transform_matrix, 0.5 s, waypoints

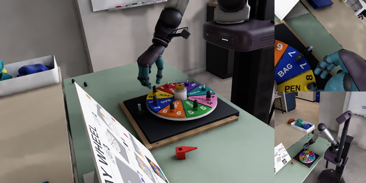R 488 113 101, 0 0 -100, 97 25 0, 27, tips 15 26 124, 24 68 126, 6 67 125, -10 40 66, -22 40 59. Base. Camera 758 813 448, -25 -86 -45, -93 34 -12
matrix: -0.249 0.968 0.002 0.488 0.968 0.249 0.000 0.113 -0.001 0.002 -1.000 0.101; gripper: 0.027; thumb: 0.015 0.026 0.124; index: 0.024 0.068 0.126; middle: 0.006 0.067 0.125; ring: -0.010 0.040 0.066; little: -0.022 0.040 0.059
base: 0.000 0.000 0.000

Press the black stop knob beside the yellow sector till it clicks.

matrix: -0.248 0.969 0.001 0.506 0.969 0.248 -0.005 0.113 -0.005 0.000 -1.000 0.093; thumb: 0.015 0.025 0.124; middle: 0.006 0.068 0.125; little: -0.021 0.040 0.059
